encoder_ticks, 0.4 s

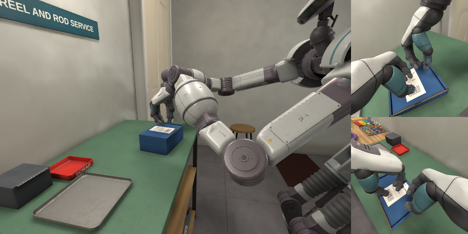R joints 96 34 -61 86 80 -76 27, 801 -49 951, -39 22 -89, 86 45 -26, 23, tips 21 36 153, 30 80 155, 6 79 155. L joints 77 22 -39 104 36 -94 40, 775 20 954, -8 -11 -99, -98 17 6, 23, tips 21 -36 153, 29 -79 154, 5 -79 154. Torso joints 424. Base. Camera 518 856 1211, 23 -94 -27, -97 -23 -1
3137,2430,1353,3023,2956,1185,2360,23,21,36,153,30,80,155,6,79,155,2926,2298,1600,3234,2455,974,2501,23,21,-36,153,29,-79,154,5,-79,154,424,0,0,2048

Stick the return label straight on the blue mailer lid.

3092,2469,1379,3052,2994,1225,2462,23,22,37,153,30,80,154,6,80,155,2983,2245,1592,3071,2508,941,2453,23,21,-36,153,29,-79,154,5,-80,154,425,0,0,2048
